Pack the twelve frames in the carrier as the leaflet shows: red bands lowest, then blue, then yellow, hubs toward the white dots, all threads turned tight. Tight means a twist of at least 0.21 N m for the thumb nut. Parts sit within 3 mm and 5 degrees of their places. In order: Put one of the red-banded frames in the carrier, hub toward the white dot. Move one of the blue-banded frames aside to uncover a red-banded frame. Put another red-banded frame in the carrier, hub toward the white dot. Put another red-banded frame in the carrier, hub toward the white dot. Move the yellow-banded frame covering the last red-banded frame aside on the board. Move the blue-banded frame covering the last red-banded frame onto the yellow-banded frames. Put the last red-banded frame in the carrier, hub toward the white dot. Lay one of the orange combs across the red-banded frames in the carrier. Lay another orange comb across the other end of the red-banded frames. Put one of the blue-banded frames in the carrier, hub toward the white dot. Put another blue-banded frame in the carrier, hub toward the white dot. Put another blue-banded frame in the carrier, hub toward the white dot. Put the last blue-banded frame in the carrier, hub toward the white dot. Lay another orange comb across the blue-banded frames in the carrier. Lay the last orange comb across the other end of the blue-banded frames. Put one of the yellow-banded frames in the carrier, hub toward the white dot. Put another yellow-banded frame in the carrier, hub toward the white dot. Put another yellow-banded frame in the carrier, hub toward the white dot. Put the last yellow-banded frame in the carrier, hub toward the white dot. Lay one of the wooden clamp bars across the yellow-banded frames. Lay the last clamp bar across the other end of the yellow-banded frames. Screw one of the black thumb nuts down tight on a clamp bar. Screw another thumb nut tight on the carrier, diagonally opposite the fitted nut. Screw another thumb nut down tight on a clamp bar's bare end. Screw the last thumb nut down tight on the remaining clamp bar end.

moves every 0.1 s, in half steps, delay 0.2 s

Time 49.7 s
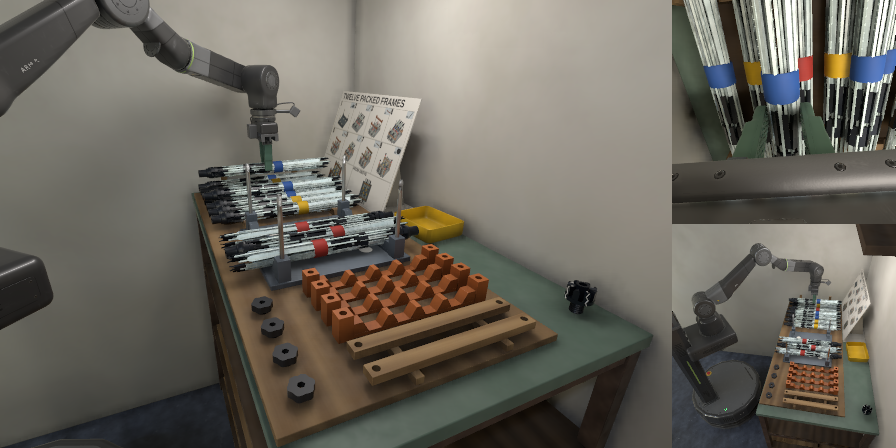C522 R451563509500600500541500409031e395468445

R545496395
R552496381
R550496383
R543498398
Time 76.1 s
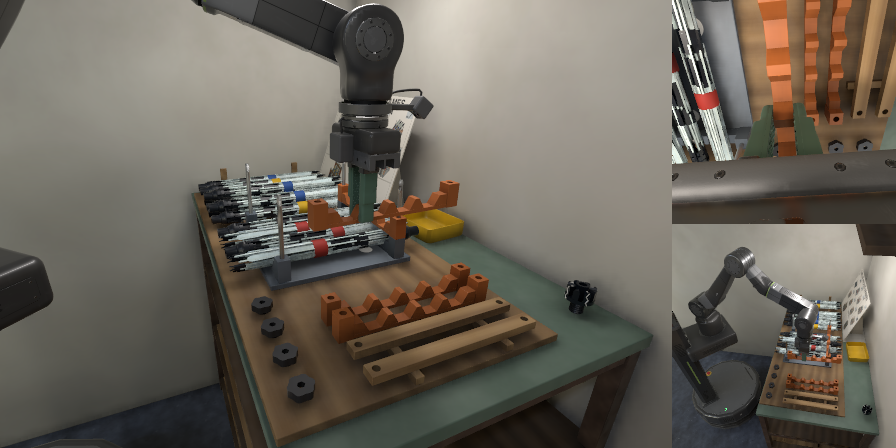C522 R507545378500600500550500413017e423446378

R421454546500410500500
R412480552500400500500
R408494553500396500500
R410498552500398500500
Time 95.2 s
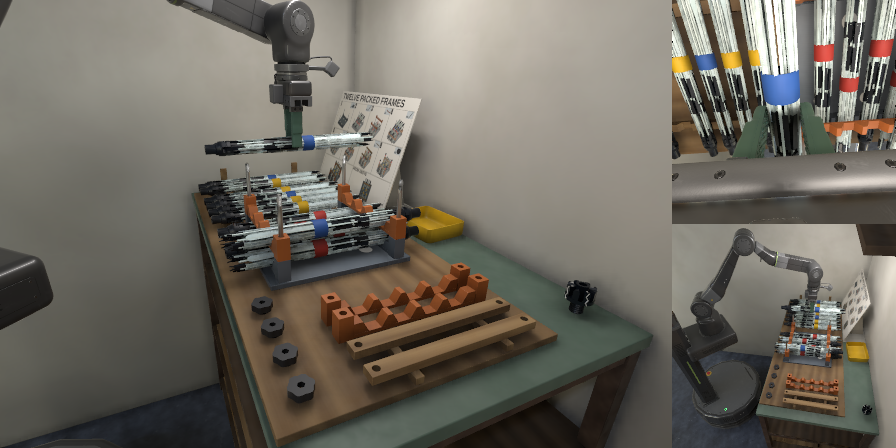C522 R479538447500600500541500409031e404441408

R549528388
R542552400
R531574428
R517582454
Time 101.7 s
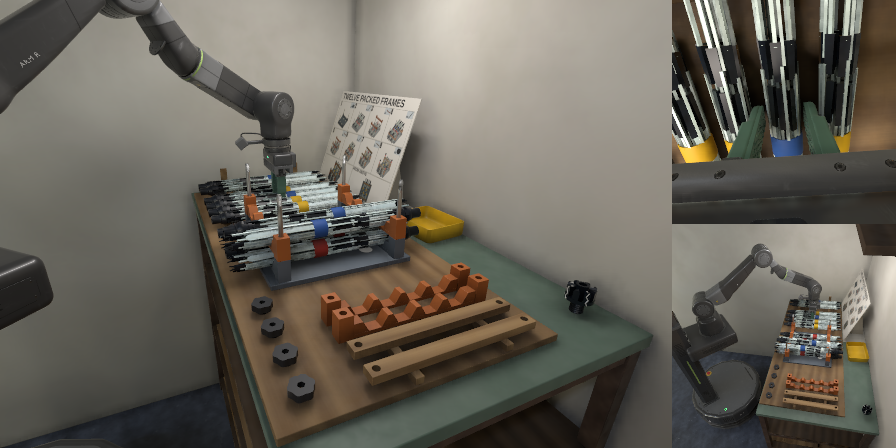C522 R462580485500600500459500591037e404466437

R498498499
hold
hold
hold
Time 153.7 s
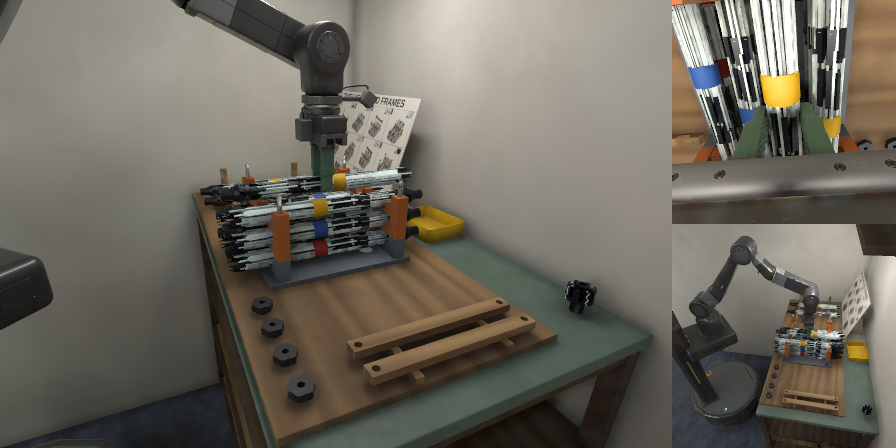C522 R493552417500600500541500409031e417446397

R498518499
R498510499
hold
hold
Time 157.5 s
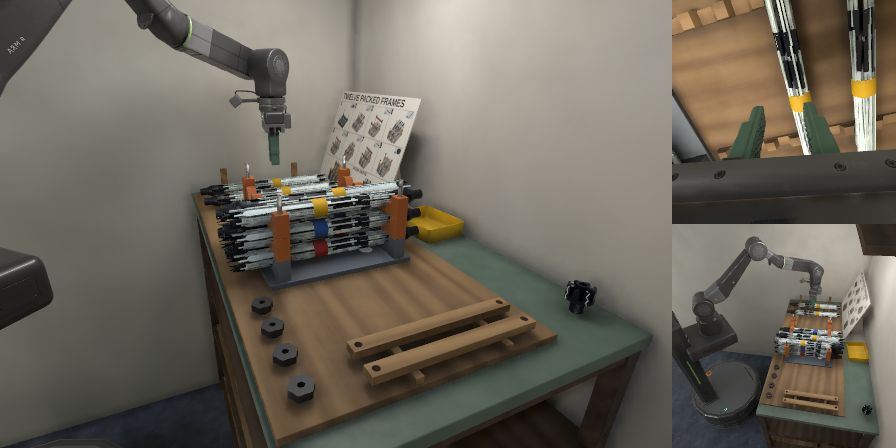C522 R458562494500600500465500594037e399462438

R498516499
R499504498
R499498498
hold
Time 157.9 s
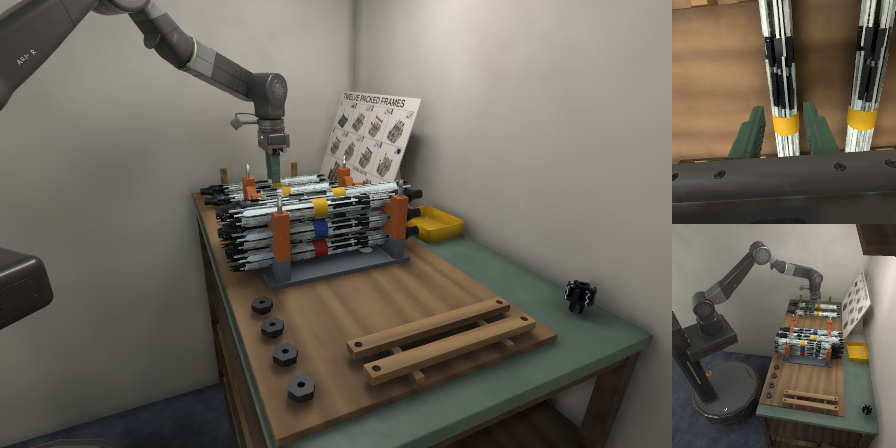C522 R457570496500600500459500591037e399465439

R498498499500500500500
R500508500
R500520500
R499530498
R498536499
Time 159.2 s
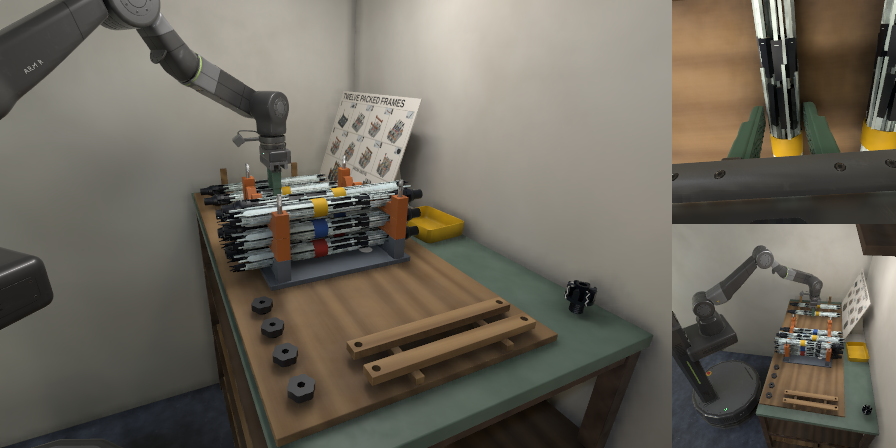C522 R458580496500600500459500591037e401471442

hold
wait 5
R498482499
R498460499
R499430498500502500500
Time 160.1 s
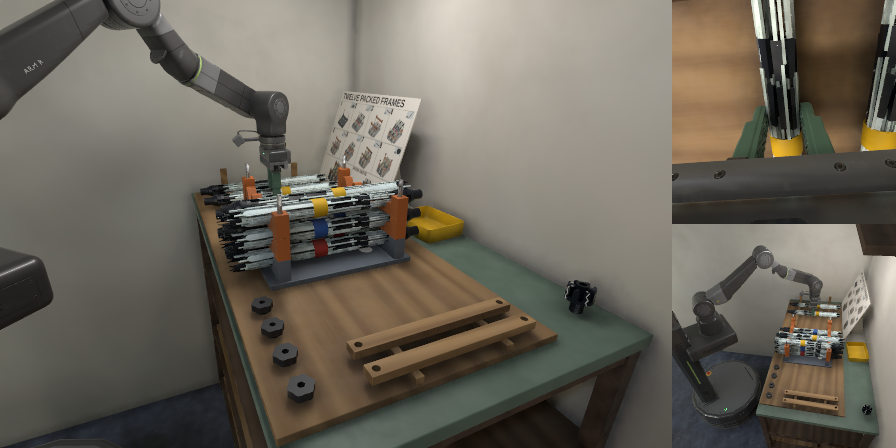C522 R457580496500600500459500591031e401470442

R500406494500506500500
R506388482500520500500
R510386468500538500500
R519390454500560500500
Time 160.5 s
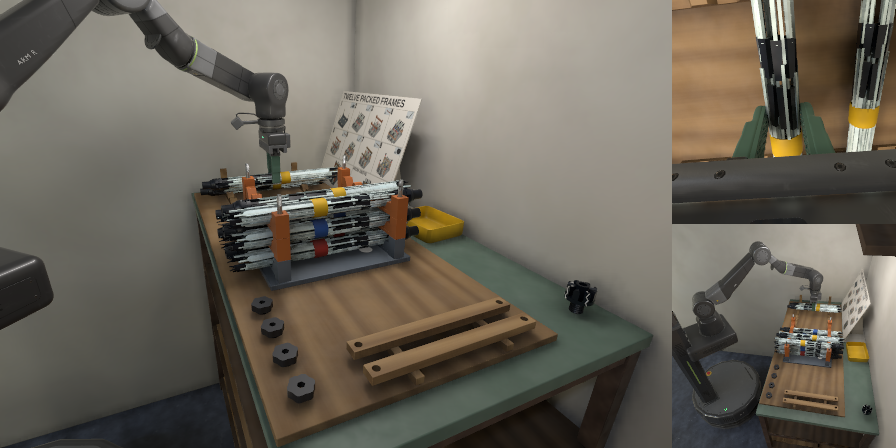C522 R458564495500600500463500593031e398460436

R526398440500578500500
R530424432500586500500
R529452430498590501500
R529478430498592501500
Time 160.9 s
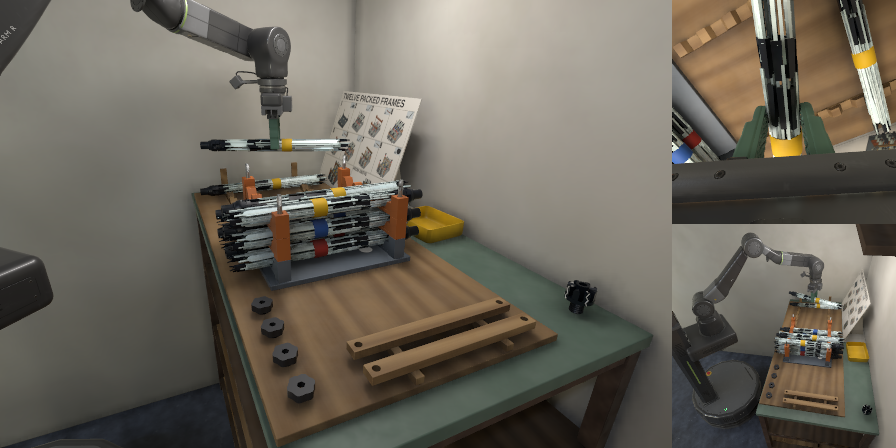C522 R463541484500600501511499599031e397448425

R529492430500592500500
R529498428500590500500
R529498430500590500500
R529498430500592500500
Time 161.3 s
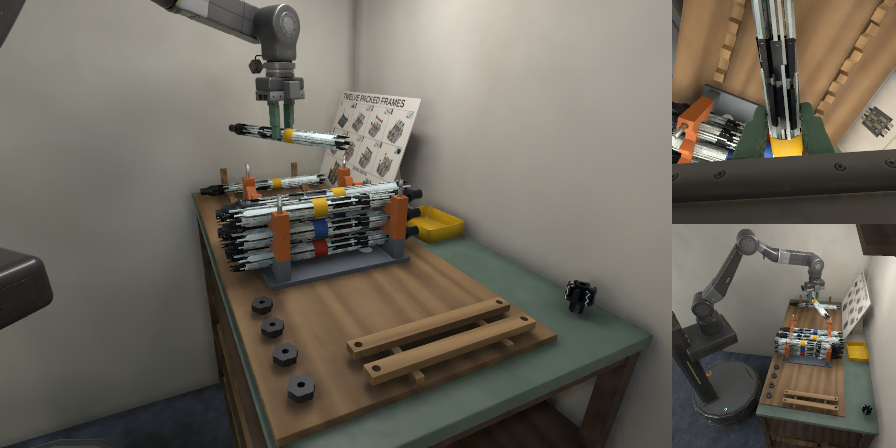C522 R470537469500600501573499569031e400444417

R529498430500592500500
R529496430500592500500
R529496430498592501500
R529498430498590501500
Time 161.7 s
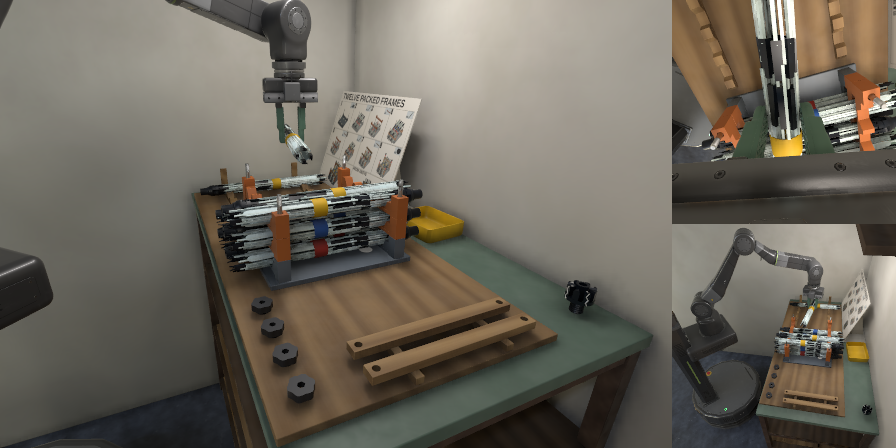C522 R477537454500600501600500506031e403441410

R529502430500590500500
R529510430500590500500
R526520435500584500500
R521532447500570500500
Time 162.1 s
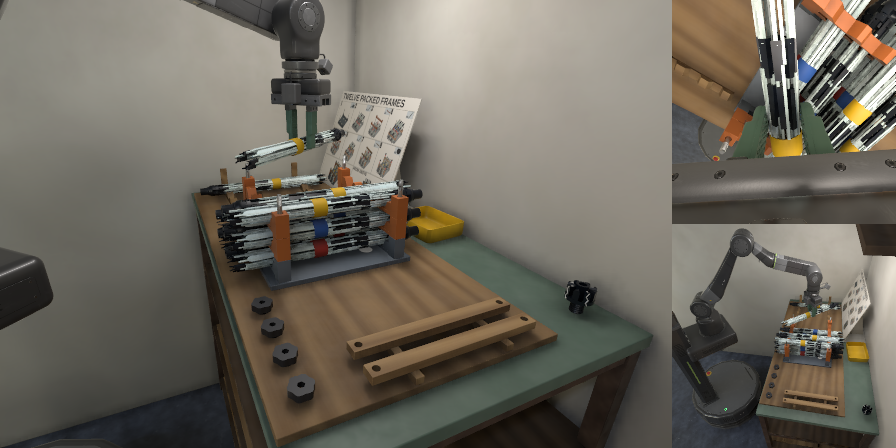C522 R484538439500600500580500440031e407440403

R516540459499552498500
R508540477499530498500
R501534489500512500500
R497524497
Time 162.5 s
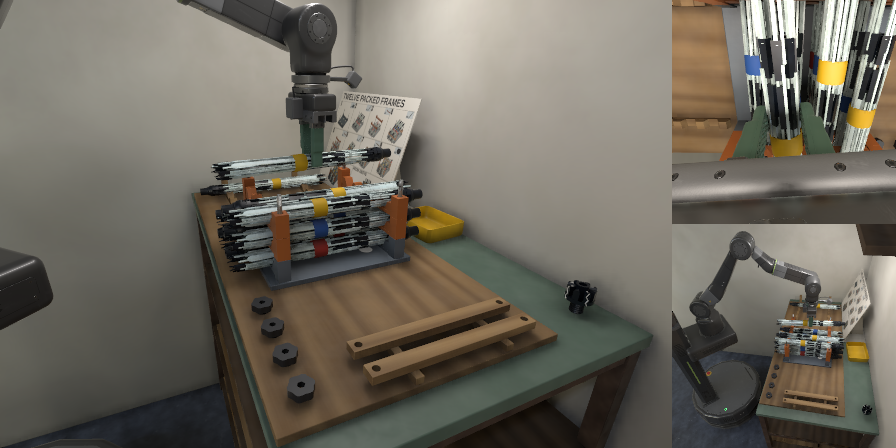C522 R488546428500600500544500410031e411443401

R498514499
hold
hold
hold
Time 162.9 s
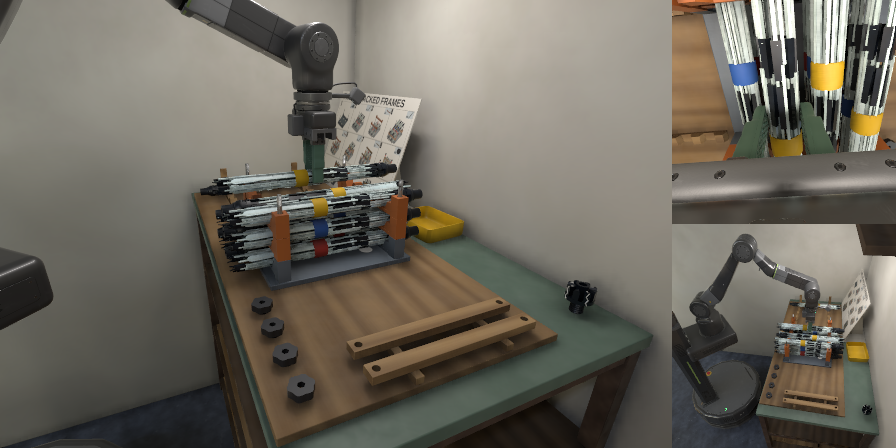C522 R489551427500600500541500409031e413444402

hold
R498508501500502500500
R498520501
R498528501
R498526499
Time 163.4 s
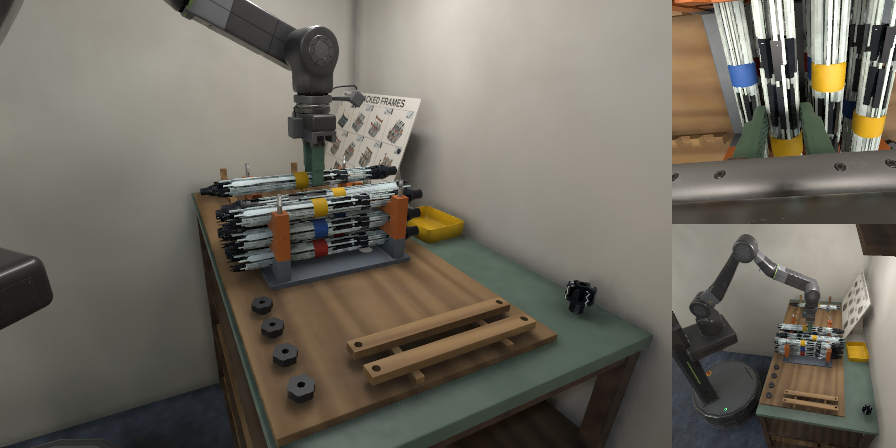C522 R489553428500600500541500409031e414445402

R498518499
R498508499
hold
hold
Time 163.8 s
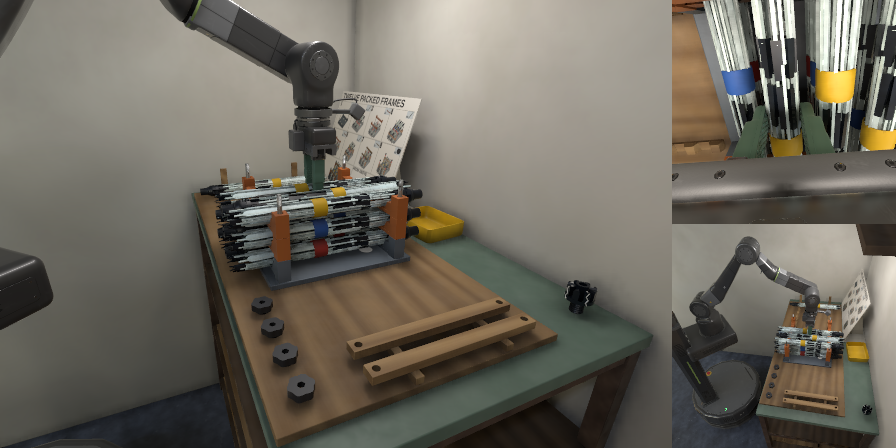C522 R489558428500600500541500409031e415447403

R498498499
hold
R498498499500500500510
R498498499500500500506
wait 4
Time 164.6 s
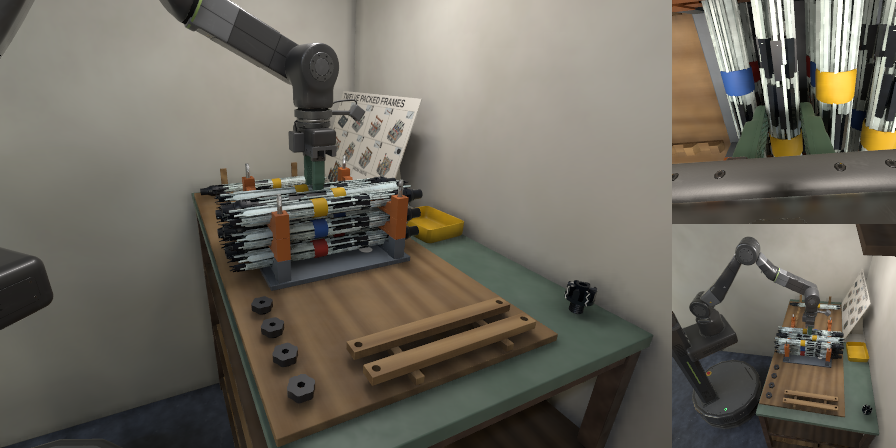C522 R489558428500600500541500409037e415447403

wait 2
R498482501
R498464501
R496446499
R494438502
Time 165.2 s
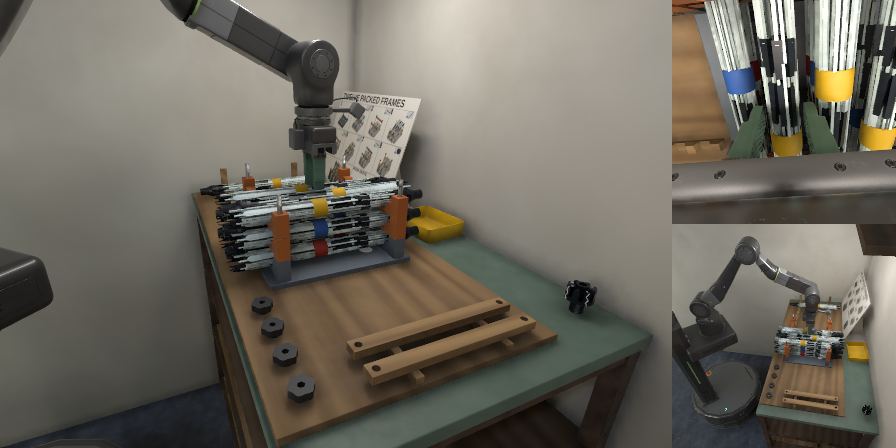C522 R489554428500600500541500409037e414446403

R489454520
R480480540
R466494569
R456498592
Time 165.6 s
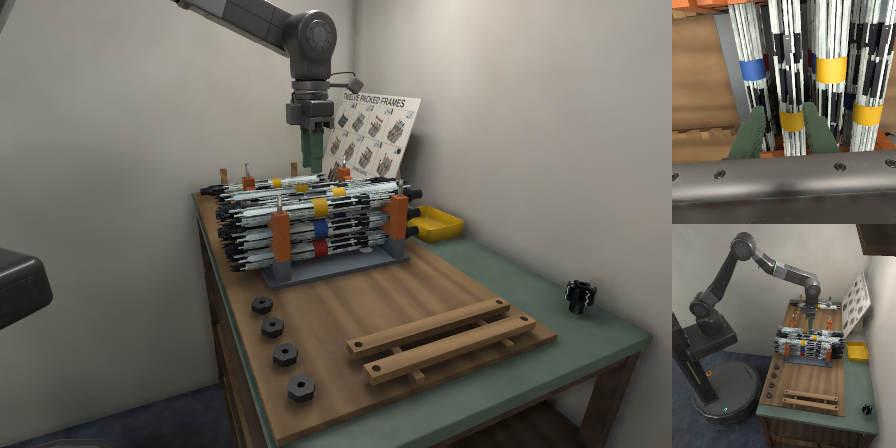C522 R486545432500600500541500409037e410443403

R448500609
R444502616
R442506619
R442514619
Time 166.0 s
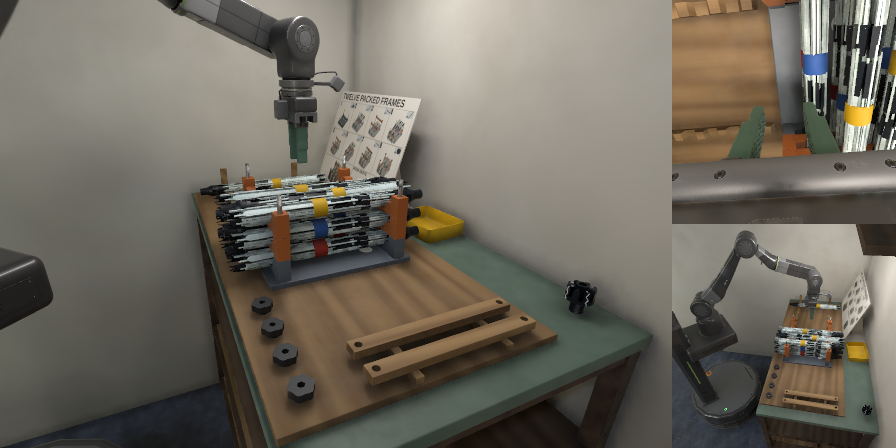C522 R476546455500600500541500409037e405445414

R442522619
R442530619
R444538618
R444544618
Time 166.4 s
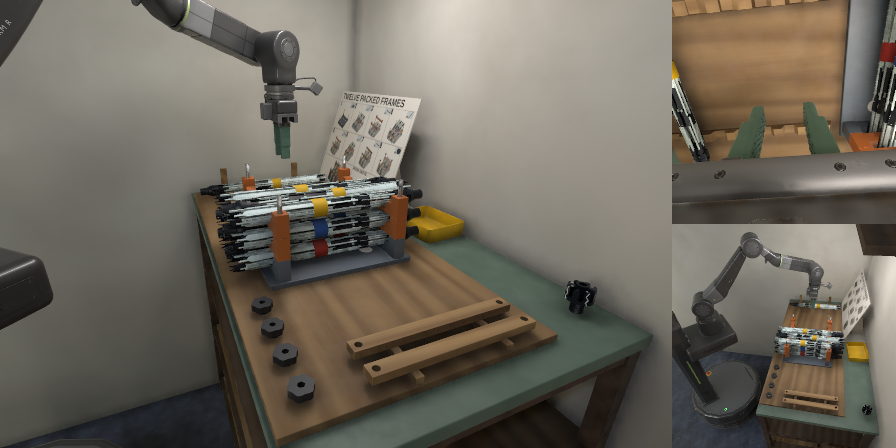C522 R464551482500600500541500409037e400452428

R444548616
R446548611
R456544592
R468538566
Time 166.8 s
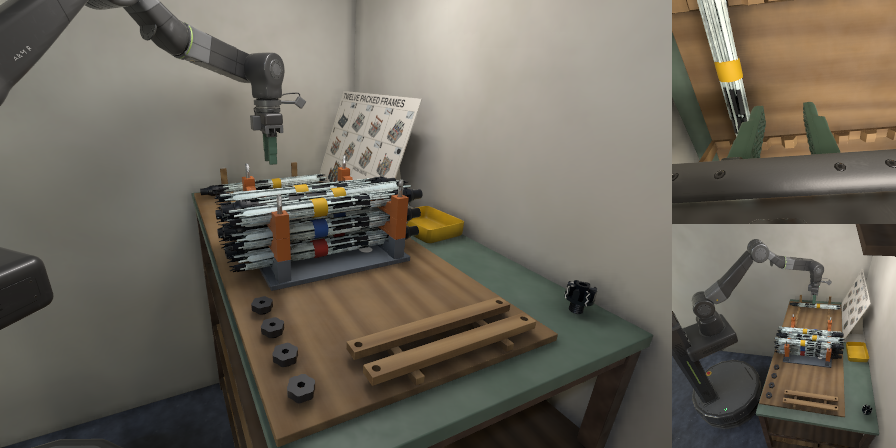C522 R452561507500600500541500409037e395467443

R481530536
R492524517
R499514504
R499508498
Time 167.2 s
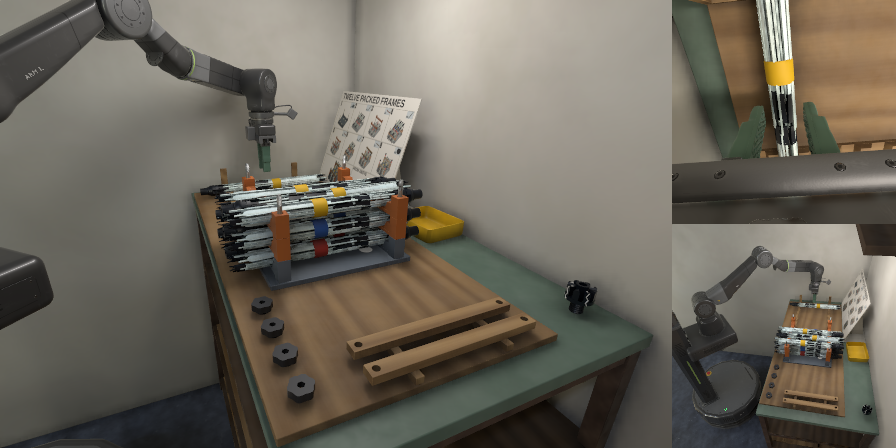C522 R448568517500600500541500409037e393476450

R498502499
hold
R499498498
hold
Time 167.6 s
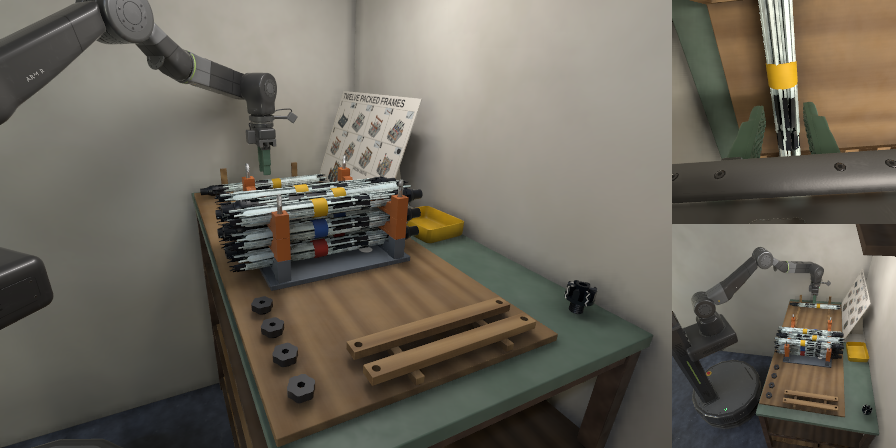C522 R447570518500600500541500409037e393476450

hold
hold
R499508498
R499520498
R499532498
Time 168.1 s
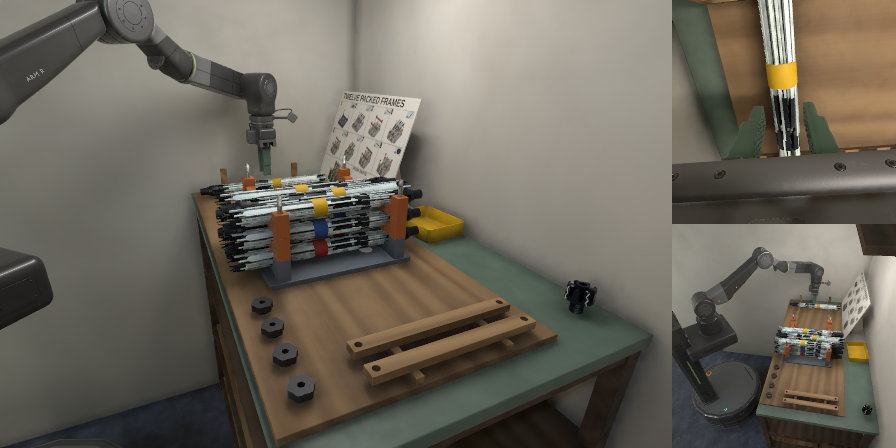C522 R448570517500600500541500409037e394477450

R499536498
R498534499
R498524499
R498514499
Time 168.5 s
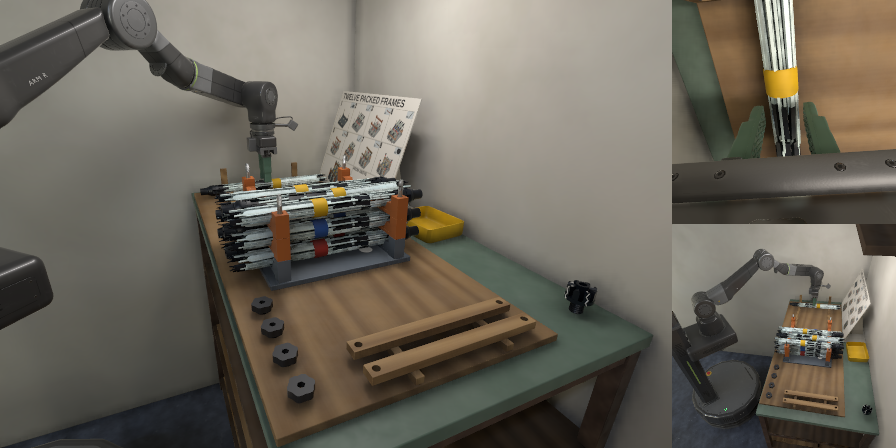C522 R448577517500600500541500409037e395481452

R499508498
hold
hold
R498496499500500500463
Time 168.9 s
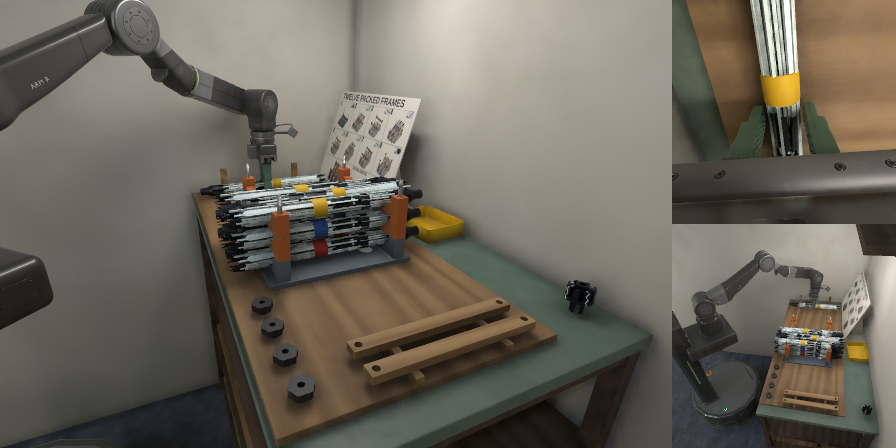C522 R448581517500600500541500409037e395482452

hold
hold
hold
hold
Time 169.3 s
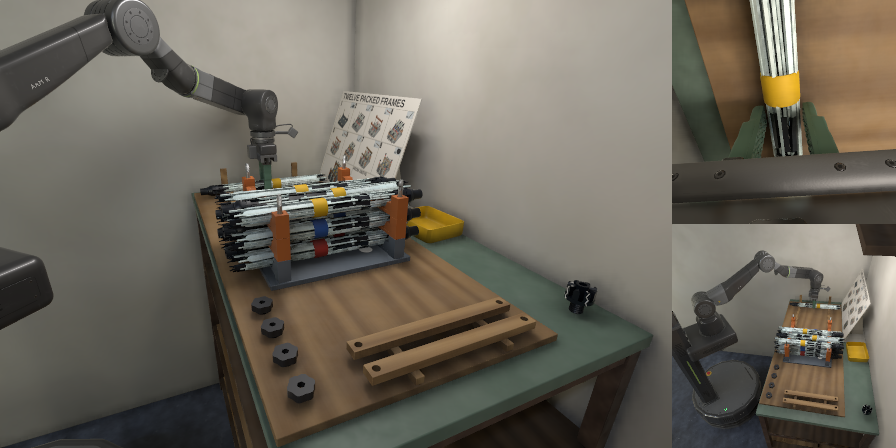C522 R448580517500600500541500409031e395482452

hold
R499482498
R499462498
R501430496
R502404491
R511388472
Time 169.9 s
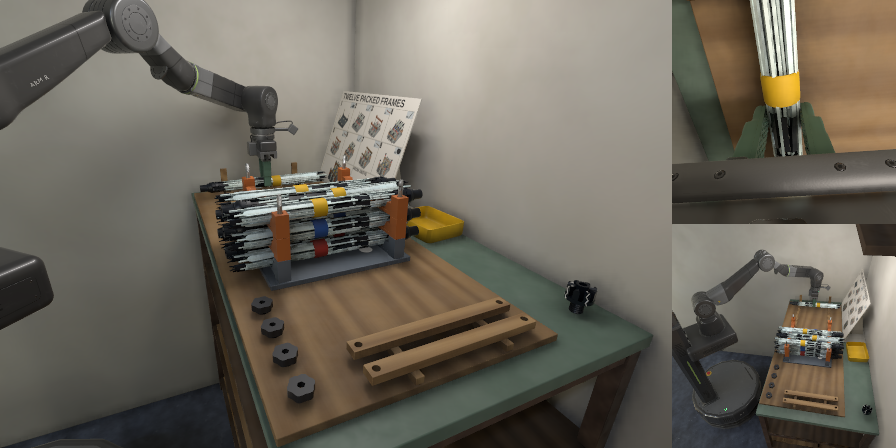C522 R448575517500600500541500409031e394477450

R521386447
R534388419
R545398395
R550424383
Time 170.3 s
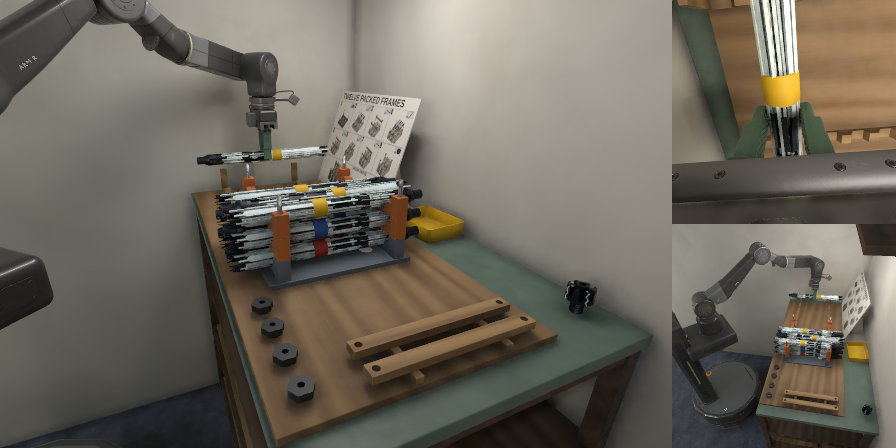C522 R451551509500600501541500409031e394461440

R551452379
R553478379
R553492379
R553498379
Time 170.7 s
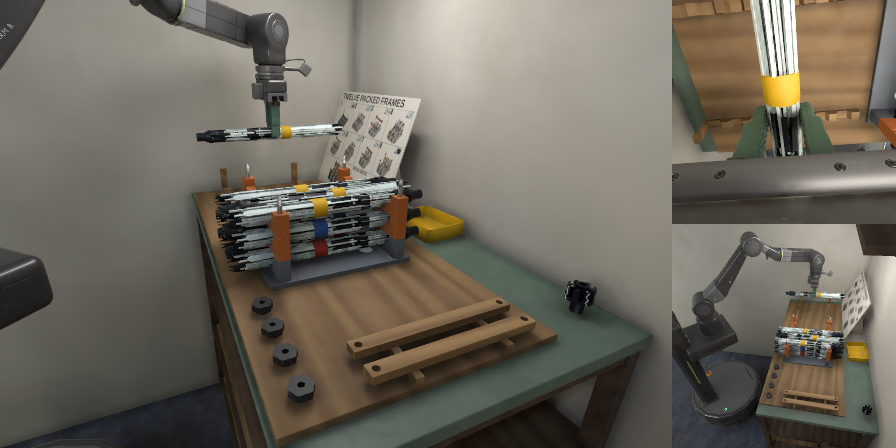C522 R463537484500600501541501409031e397447424

R553498379
R552498381
R549498388
R540508407
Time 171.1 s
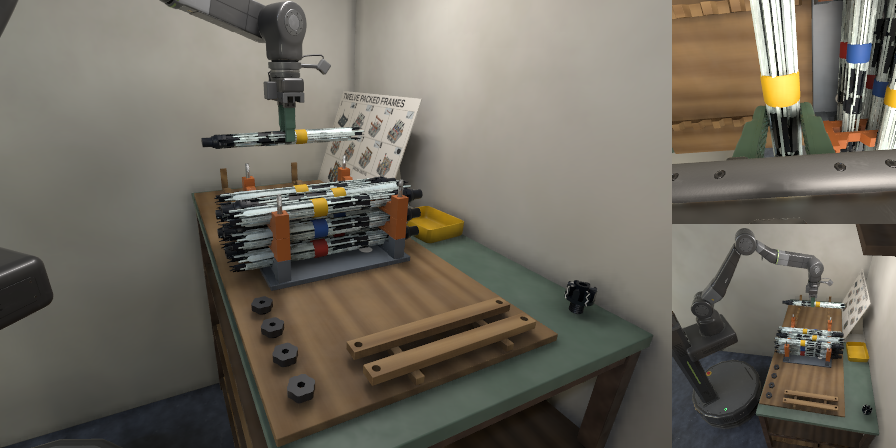C522 R475537457500600501541501409031e402441411

R527522431
R515544461
R504556482
R499548496
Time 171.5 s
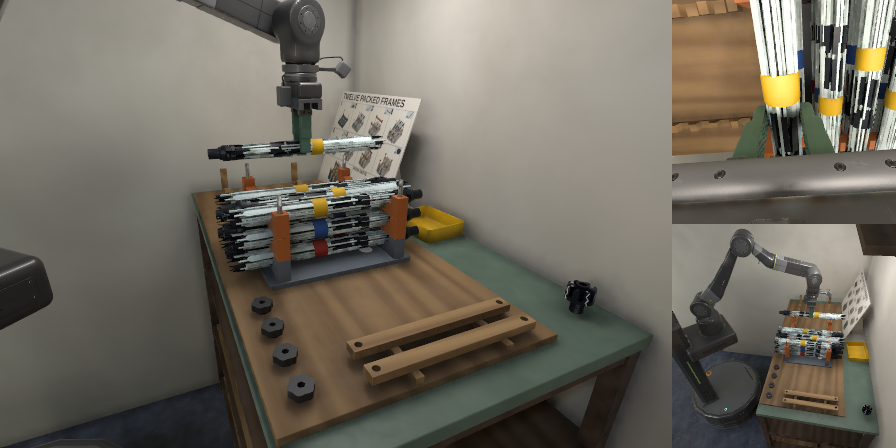C522 R483541439500600500541500409031e407442405

R499532498
R498514499
hold
hold
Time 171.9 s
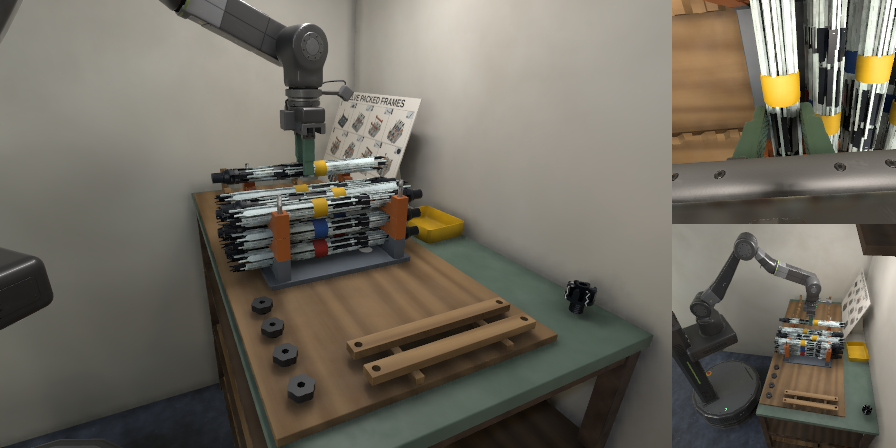C522 R483551438500600500541500409031e410445407

hold
R498508499
R498520499
R498528501
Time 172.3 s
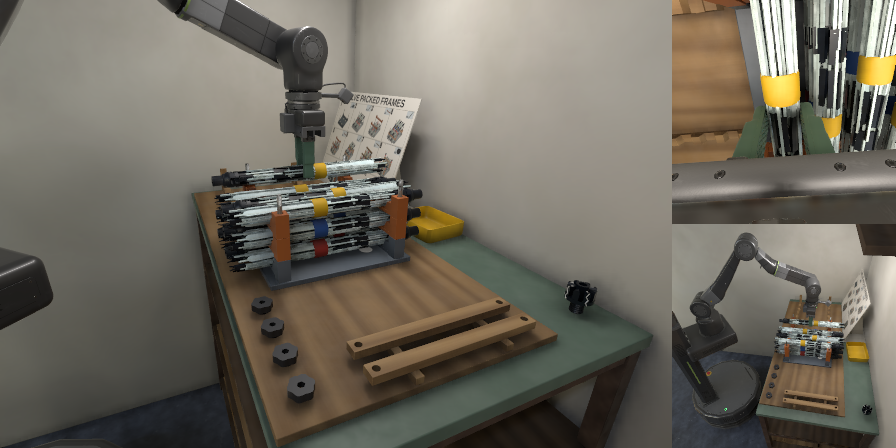C522 R483552438500600500541500409031e410445407

R498526501
R498516499
R498508499
R498502499
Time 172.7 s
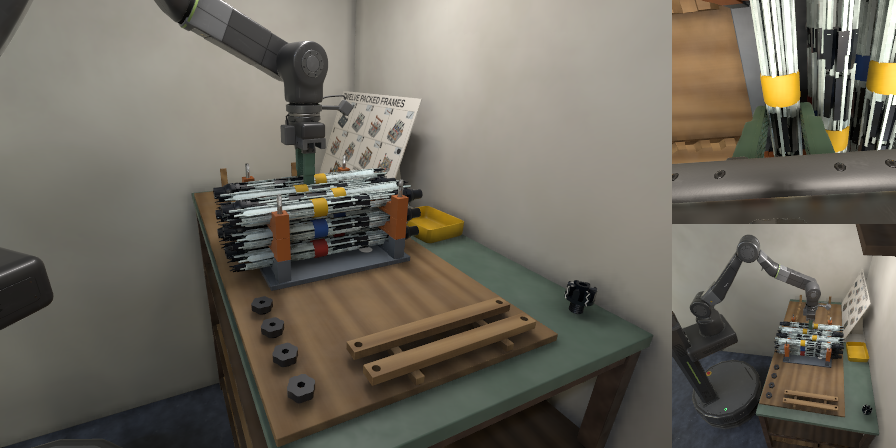C522 R483557438500600500541500409031e412447408

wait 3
R498498499500500500510
R498498499500498500506
hold
hold
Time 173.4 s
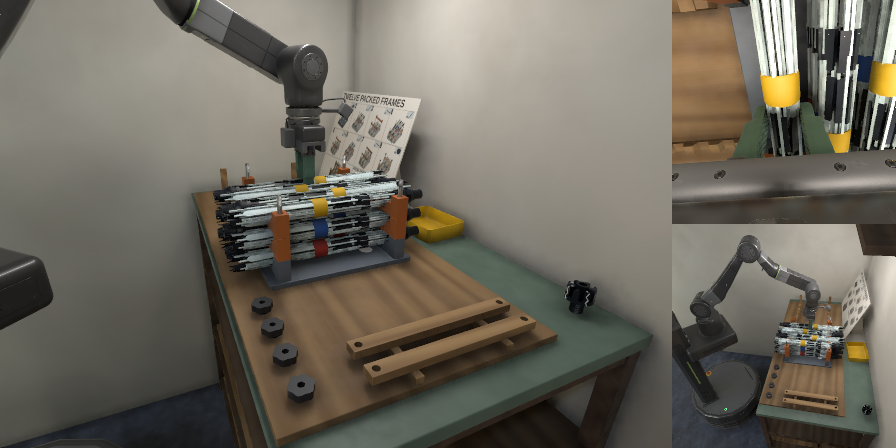C522 R483558438500600500541500409031e412447408

hold
hold
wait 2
R498482499
R498464499
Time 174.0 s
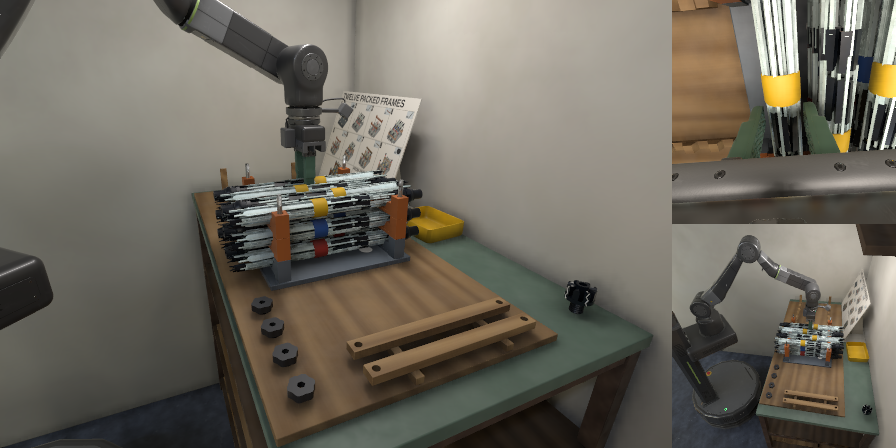C522 R483558438500600500542500409037e412447408

R498450499
R499450496500502500495
R503466487
R511486470
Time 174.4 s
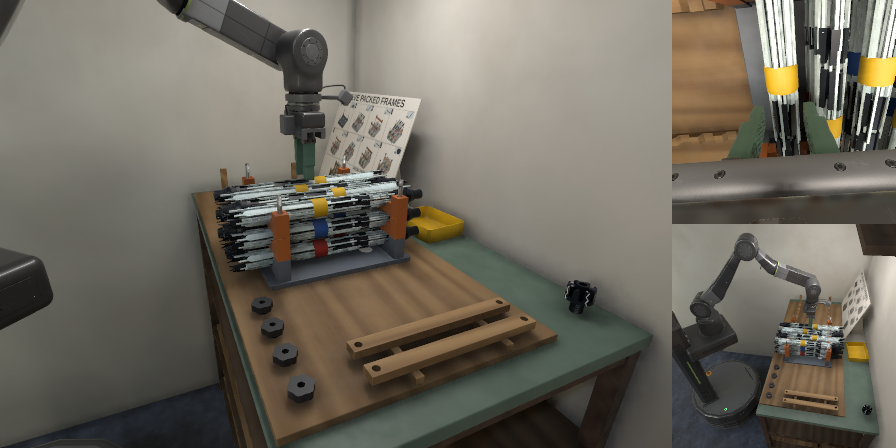C522 R483549438500600500541500409037e409444406

R522496441
R531498411
R540498390
R545498381
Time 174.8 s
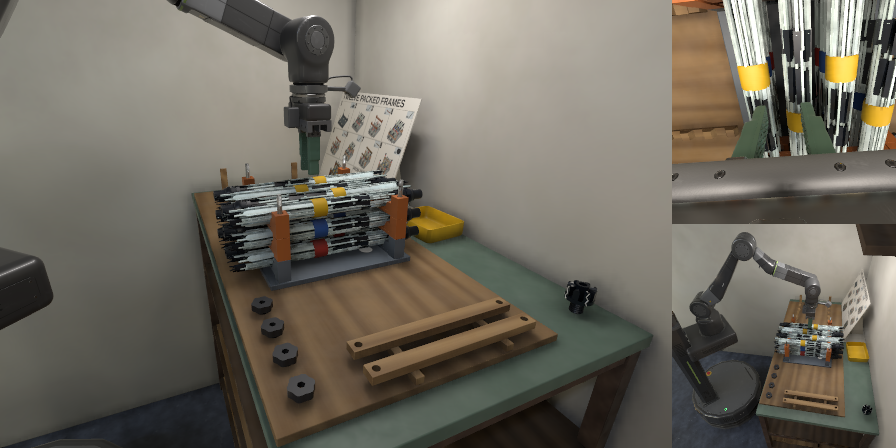C522 R488547426500600500541500409032e412443400

R547502378
R547506378
R546514376
R546524376499500498500
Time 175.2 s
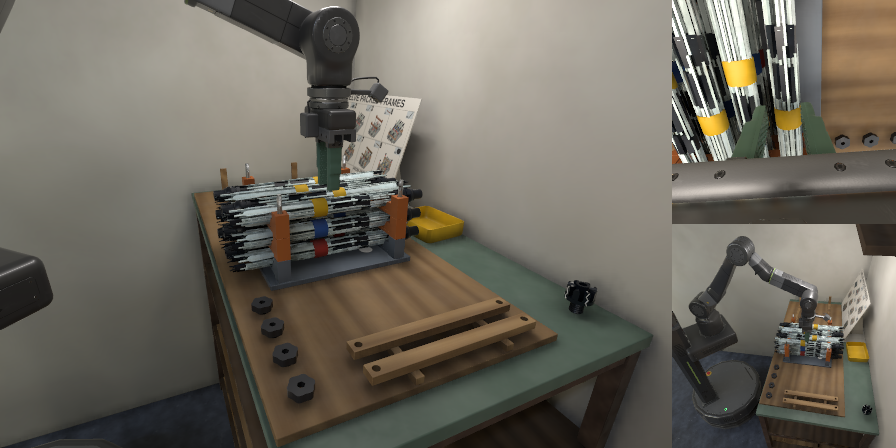C522 R499548399500600500541501409032e419444388

R546536376
R547544378
R547552378
R545558381
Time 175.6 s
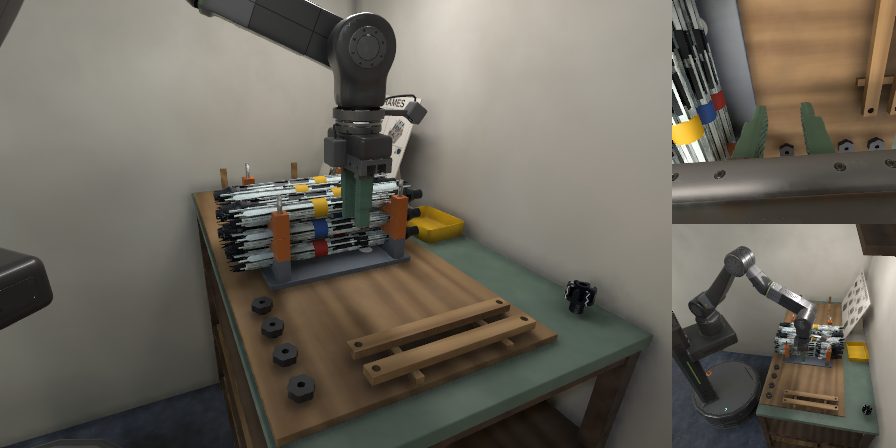C522 R509556372500600501541501409032e429451376

R537556397
R529552420
R518542452
R508532477
